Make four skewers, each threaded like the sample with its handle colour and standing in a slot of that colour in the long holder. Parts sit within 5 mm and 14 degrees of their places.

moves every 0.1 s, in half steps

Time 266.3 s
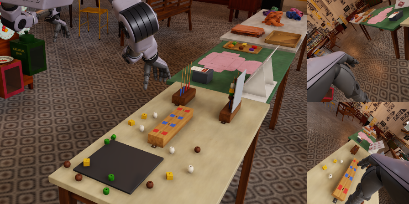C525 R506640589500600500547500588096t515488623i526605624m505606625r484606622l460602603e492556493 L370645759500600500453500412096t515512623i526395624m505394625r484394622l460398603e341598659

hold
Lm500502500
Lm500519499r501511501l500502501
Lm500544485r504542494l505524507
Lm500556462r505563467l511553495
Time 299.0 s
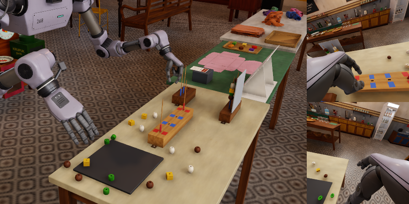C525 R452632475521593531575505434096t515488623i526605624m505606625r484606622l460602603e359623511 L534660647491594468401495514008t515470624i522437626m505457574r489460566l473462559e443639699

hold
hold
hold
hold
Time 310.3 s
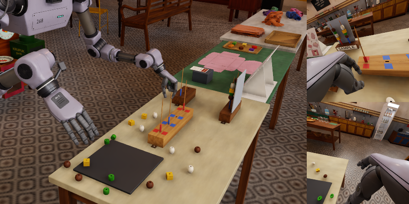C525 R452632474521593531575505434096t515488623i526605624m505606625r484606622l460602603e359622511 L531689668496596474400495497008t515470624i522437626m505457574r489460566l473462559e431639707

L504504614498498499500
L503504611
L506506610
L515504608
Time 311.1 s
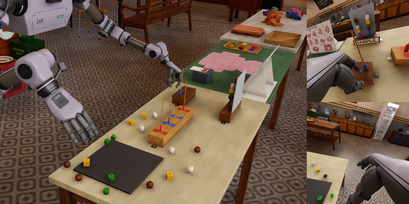C525 R452632475521593531575505434096t515488623i526605624m505606625r484606622l460602603e359623511 L543691709496596473400495496008t515470624i522437626m505457574r489460566l473462559e442620729

L567506488502502501500
L542506479
L528504482
L513502490
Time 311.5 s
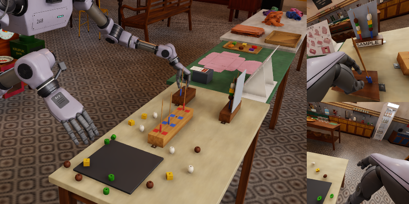C525 R452632474521593531575505434096t515488623i526605624m505606625r484606622l460602603e359623511 L553692706495596473400494497008t515470624i522437626m505457574r489460566l473462559e452624718

hold
L500500500502500501500
hold
hold
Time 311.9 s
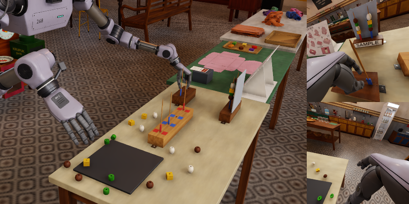C525 R452632474521593531575505434096t515488623i526605624m505606625r484606622l460602603e359623511 L554692706495596474400494497008t515470624i522437626m505457574r489460566l473462559e452624717

L493508486
L485514474t500498500i500502500
L484516473500498500500t500495500i499505500
L487512481t500495500
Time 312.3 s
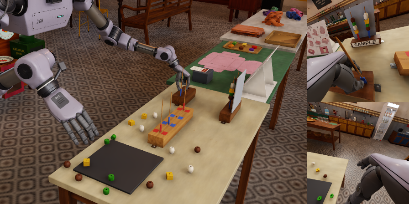C525 R452632474521593531575505434096t515488623i526605624m505606625r484606622l460602603e359623511 L552694702495597474400494496006t515468624i522438626m505457574r489460566l473462559e450626716

Lt500495500i499505500
L499500497t500495500i499505500
Lt500495500i499505500
Lt500495500i499506500
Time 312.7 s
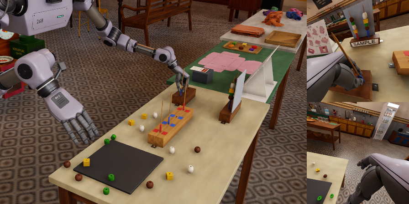C525 R452632474521593531575505434096t515488623i526605624m505606625r484606622l460602603e359623511 L551695701495597474400494496000t515463625i521444626m505457574r489460566l473462559e449627716

L500500500t500495500i499506500
Lt501498499i500504498
L500498500t501493497i499507496m500500498r500500498l500500498
L500486500i499507497m500500497r500500497
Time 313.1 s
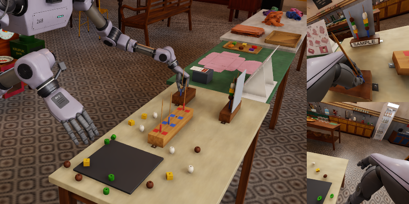C525 R452632474521593531575505434096t515488623i526605624m505606625r484606622l460602603e359623511 L551695701495596474400494496000t515461625i521447626m505457574r489460566l473462559e449627716

L500470500t501491497i499508497m500500497l500500497
L500450500m500500497r500500497
L498438495t502493498m500500497r500500497l500500498
L491440476m500500497l500500498
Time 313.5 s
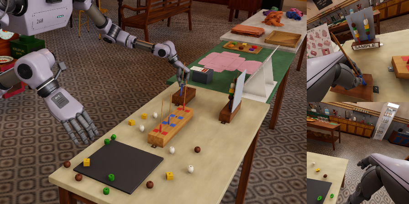C525 R452632474521593531575505434096t515488623i526605624m505606625r484606622l460602603e359623511 L551687700495597474400494496000t514460624i521447626m505457570r489460562l473462556e448623722

L482452452m500500497r500500497l500500498
L469470427
L465486412m500500497r500499498l500499498
L462496400
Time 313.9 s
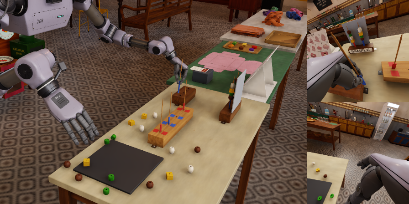C525 R452632475521593531575505434096t515488623i526605624m505606625r484606622l460602603e359623511 L545678687495597475400494496000t514460624i521447626m505457567r488459558l473462554e444626721

L464502400
L465506401m500499499r500499499l500499499
L470508401
L474508396
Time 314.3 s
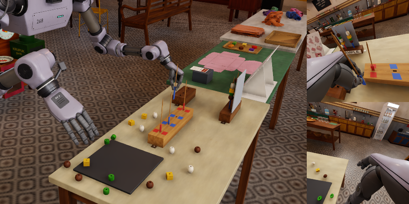C525 R452632475521593531575505434096t515488623i526605624m505606625r484606622l460602603e359623511 L538679666495597474400494496000t514460624i521447626m505456565r488458557l472461552e438637706

L481510395
L496512397
L511514402
L523514418500502500500
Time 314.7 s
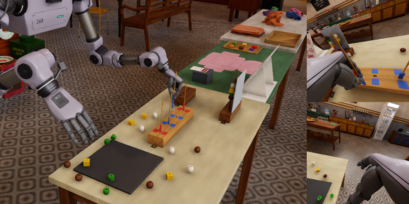C525 R452632474521593531575505434096t515488623i526605624m505606625r484606622l460602603e359623511 L536681644495596474400494496000t514460624i521447626m505456565r488458557l472461552e437645682

L526512437
L522510460
L513506475
L506504487
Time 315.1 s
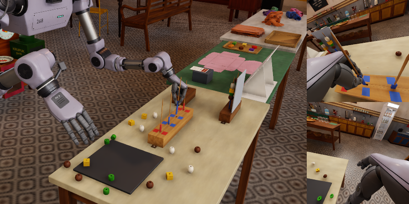C525 R452632474521593531575505434096t515488623i526605624m505606625r484606622l460602603e359623511 L540683635495596474400494497000t514460624i521447626m505456565r488458557l472461552e441644670

L502500496
hold
hold
hold
hold
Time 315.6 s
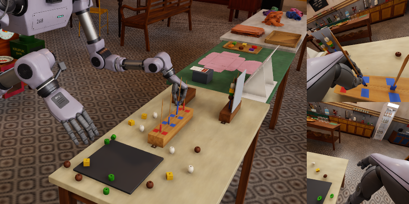C525 R452632474521593531575505434096t515488623i526605624m505606625r484606622l460602603e359623511 L541683634495596474400494497000t514460624i521447626m505456565r488458557l472461552e441644670

L498506499499500497500
L494510499500500496500
L494518499
L498520499
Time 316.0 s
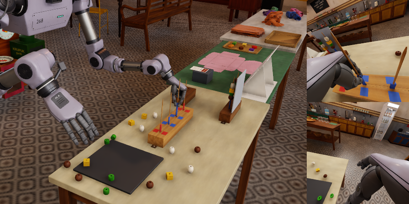C525 R452632474521593531575505434096t515488623i526605624m505606625r484606622l460602603e359623511 L540685634497597474400496497000t514460624i521447626m505456565r488458557l472461552e439644670

L501516498
hold
hold
hold
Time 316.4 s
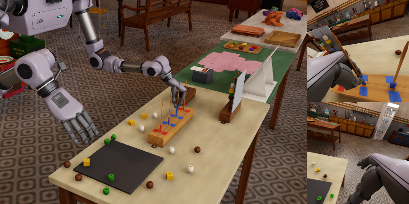C525 R452632474521593531575505434096t515488623i526605624m505606625r484606622l460602603e359623511 L540687633497597474400496497000t514460624i521447626m505456565r488458557l472461552e439645670

L500518500
L500534500t503492498
L499534502
L500524500t502494499i499506498
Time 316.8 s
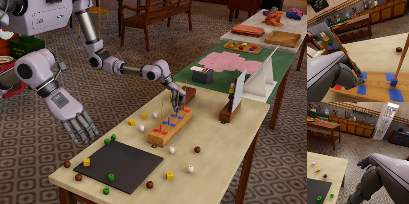C525 R452632474521593531575505434096t515488623i526605624m505606625r484606622l460602603e359623511 L540692633497597474400496497000t515460624i521447626m505456565r488458557l472461552e439645669

L500516500t501498499i500502499
L500508500t500501500i500500499
Li500499500
Lt500501500
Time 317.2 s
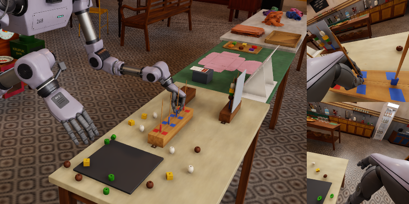C525 R452632474521593531575505434096t515488623i526605624m505606625r484606622l460602603e359623511 L540695633497597474400496497000t514461625i521445626m505456565r488458557l472461552e439645669

Lt500501500i500499500
Lt500503500i500497500
Lt500506500i500494500m500501503r500501503l500501502
Lm500501506r500501505l500501504
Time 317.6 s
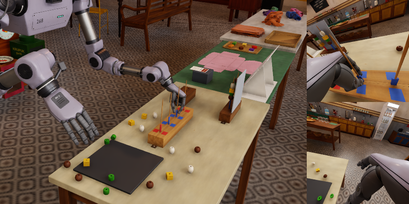C525 R452632474521593531575505434096t515488623i526605624m505606625r484606622l460602603e359623511 L540695633497597474400496497000t514464624i521443626m505456565r488458558l473461552e439645669

Lm500501507r500501505l500501505
Lm500500506r500501505l500501505
Lt501501500r500501504
L500498500m500499502
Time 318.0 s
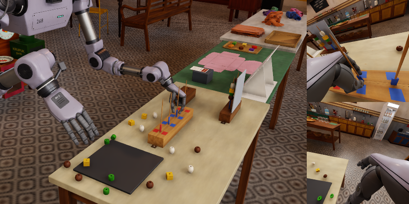C525 R452632474521593531575505434096t515488623i526605624m505606625r484606622l460602603e359623511 L540695633497597474400496497005t515468624i522439626m505457573r489460565l473462559e439645669

L498482504t500504500i500496500r500500502l500500501
L495462511t500507500i501493500m500500501
L482454531498504499500t500510500i501490500
L464460547500510500500t500509500i501491500
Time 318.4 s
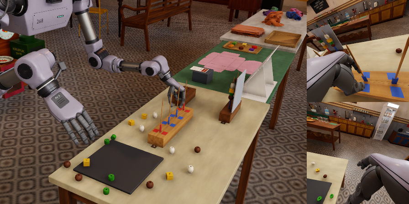C525 R452632474521593531575505434096t515488623i526605624m505606625r484606622l460602603e359623511 L538687638497596474400496499017t515476625i522431626m505457574r489460566l473462559e437645673

L439482543500518500500
L420504523500526500500
L405524501500532500500
L405532486500534500500
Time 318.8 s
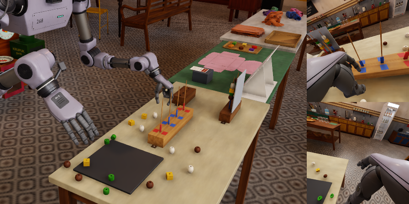C525 R452632474521593531575505434096t515488623i526605624m505606625r484606622l460602603e359623511 L520689642493597476402497518023t515480624i523427626m505457574r489460566l473462559e425647685

L405536477500534500500
L407538474500532500500
L406540471500534500500
L408540470500532500500
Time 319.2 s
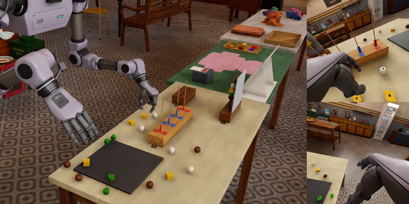C525 R452632474521593531575505434096t515488623i526605624m505606625r484606622l460602603e359623511 L501696636488597479409497541023t515480624i523427626m505457574r489460566l473462559e410648686

L424534475500528500500
L438528481500522500500
L460516486498516499500
L475510491500510500500
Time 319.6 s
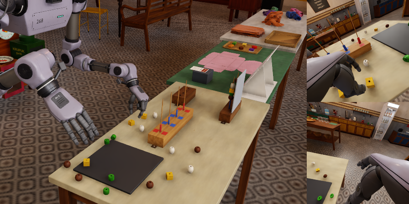C525 R452632474521593531575505434096t515488623i526605624m505606625r484606622l460602603e359623511 L489701633486597481415498553023t515480624i523427626m505457574r489460566l473462559e400647683

L488506497
hold
hold
hold
L493524492
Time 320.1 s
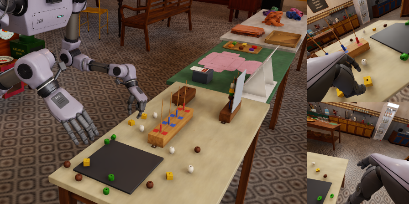C525 R452632474521593531575505434096t515488623i526605624m505606625r484606622l460602603e359623511 L488702633485597481416498554023t515480624i523427626m505457574r489460566l473462559e399647683

L486544487500498500500t501497500i500502500
L484546486498496499500t500494500i499506500
L488532492t500490500i499509500
L495518498500498500500t500495500i500506500
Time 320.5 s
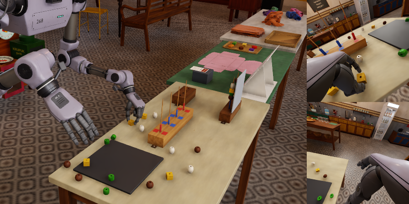C525 R452632474521593531575505434096t515488623i526605624m505606625r484606622l460602603e359623511 L485710630485597480415498553015t515475625i522432626m505457574r489460566l473462559e397647679

Lt500496500i499506500
Lt500500499i500502499
Lt501495498i500506498m500500499r500500499l500500499
Lt501491498i499508497m500500497r500500497l500500497
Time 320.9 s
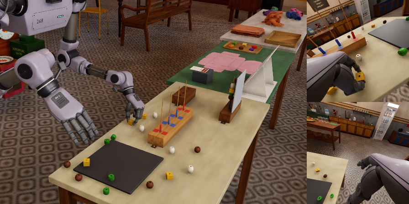C525 R452632474521593531575505434096t515488623i526605624m505606625r484606622l460602603e359623511 L485711630485597480415498552010t515472624i522437625m505457574r489460566l473462559e397647679

hold
L500496500m500500497r500500497
L502476501m500500497r500500497l500500498
L507450503m500500497l500500498
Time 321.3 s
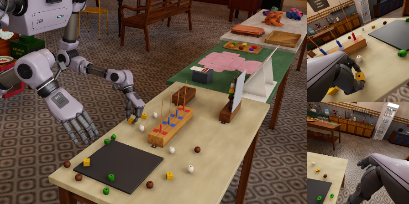C525 R452632474521593531575505434096t515488623i526605624m505606625r484606622l460602603e359623511 L485708630485597480415498552009t514471624i522437625m505456570r489460562l473462556e397647679

L528430515500496500500m500500497r500500497l500500498
L550418525500494500500m500500497r500499497l500499498
L569416533500492500500
L574422535500490500500m500500497r500499497l500499498
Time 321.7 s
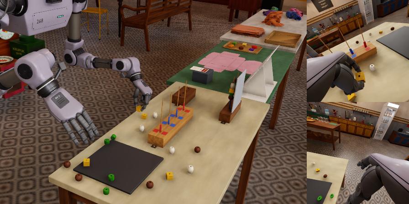C525 R452632474521593531575505434096t515488623i526605624m505606625r484606622l460602603e359623511 L496691636487597480412498548009t514471624i522437625m505456566r488459558l473462553e404647685

L578424537500490500500
L578428537500490500500
L578430537502490501500m500499498r500499499l500499499
L578432537502488501500
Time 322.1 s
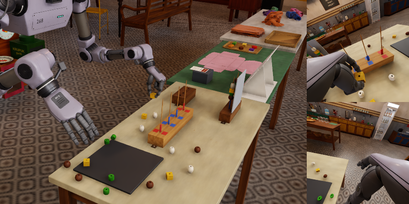C525 R452632474521593531575505434096t515488623i526605624m505606625r484606622l460602603e359623511 L513676643488597479409498541009t514471624i522437625m505456564r488458556l472461552e422645697

L579432538500488500500
L581432539500488500500
L583432539500490500500
L584434538500490500500
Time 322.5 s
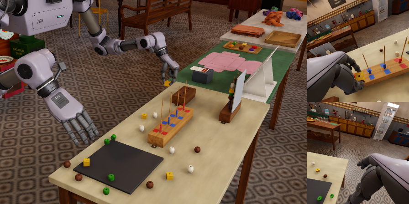C525 R452632474521593531575505434096t515488623i526605624m505606625r484606622l460602603e359623511 L530662651489597478406497534010t514471624i522437625m505455563r488458556l472460552e439637706

L588440537501488498500
L590450534501486498500
L580472523500488500500
L569490513500492500500
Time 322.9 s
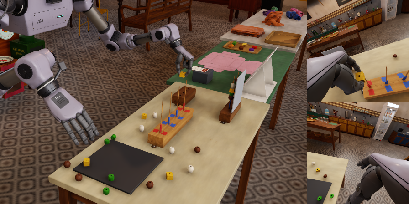C525 R452632474521593531575505434096t515488623i526605624m505606625r484606622l460602603e359623511 L548653657491597477403497525010t514471624i522437625m505455563r488458556l472460551e454630705

L548502506501494498500
L529506500
L513506499
hold
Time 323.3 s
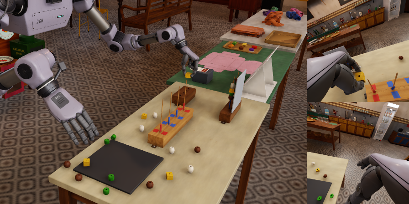C525 R452632474521593531575505434096t515488623i526605624m505606625r484606622l460602603e359623511 L553654658492597477403498524010t514471624i522437625m505455563r488458556l472460551e459630700

hold
hold
L492502488501498503500
L486504476
L488504477501498503500
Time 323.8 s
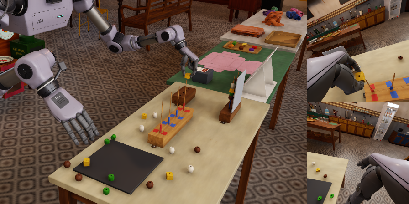C525 R452632474521593531575505434096t515488623i526605624m505606625r484606622l460602603e359623511 L552654655492597478403497523010t514471624i522437625m505455563r488458556l472460551e458631697

L493506486
L498512495
L498522499
L498538499
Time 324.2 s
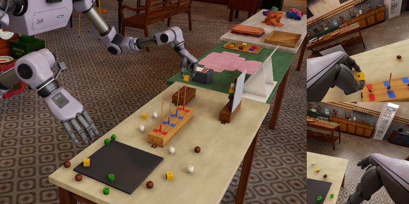C525 R452632474521593531575505434096t515488623i526605624m505606625r484606622l460602603e359623511 L551657654491597478403496522010t514471624i522437625m505455563r488458556l472460551e457632695

L500552500
L500574500
L500590500500500500500
L498600499
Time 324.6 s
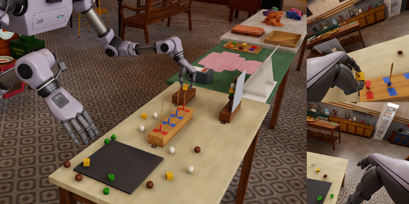C525 R452632474521593531575505434096t515488623i526605624m505606625r484606622l460602603e359623511 L551669654490597478403496522010t514471624i522437625m505455563r488458556l472460551e454635692

L500596500
L500574500
L500546500t502494499i500505499
L500524500t501498500i500502500
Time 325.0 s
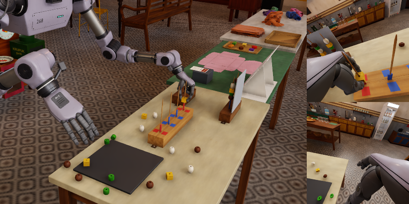C525 R452632474521593531575505434096t515488623i526605624m505606625r484606622l460602603e359623511 L551687653490597478403495523010t514471624i522437625m505455563r488458556l472460551e452637688

L499510502t500501500i500499500
hold
Lt500501500
Lt500501500i500499500
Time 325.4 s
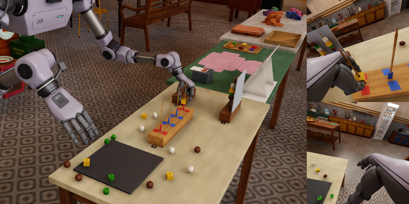C525 R452632474521593531575505434096t515488623i526605624m505606625r484606622l460602603e359623511 L551689654491597478403496522012t515472624i522435625m505455563r488458556l472460551e452637687

Lt500502500i500498500
L500496500t500501500i500499500
L499480502t500504500i500496500m500501503r500501502l500501502
L499464508t500507500i500493500m500500506r500501505l500501504
